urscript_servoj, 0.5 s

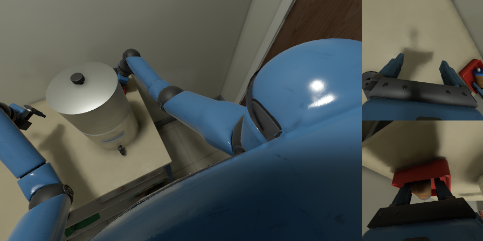R joints 2 49 42 33 -71 -74, 772 -121 29, 35 50 -79, -90 43 -12, 58. L joints 3 37 88 0 -104 -155, 686 246 123, 34 2 -94, 44 -88 15, 94. Torso joints 569. Base. Head -37 60. Camera 84 -40 698, 40 -30 -87, -61 -80 0
servoj([0.0277, 0.8486, 0.7292, 0.5709, -1.2351, -1.2934]) # right
rq_move(98) # right
servoj([0.0496, 0.6424, 1.5273, 0.0004, -1.8210, -2.7020]) # left
rq_move(1) # left
set_torso([0.569])
set_base([0.000, 0.000, 0.0000])
set_head([-0.6500, 1.0496])

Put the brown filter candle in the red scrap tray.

servoj([0.0157, 0.8259, 0.9932, 0.4415, -1.4373, -1.2063]) # right
rq_move(66) # right
set_base([0.000, 0.000, 0.0003])
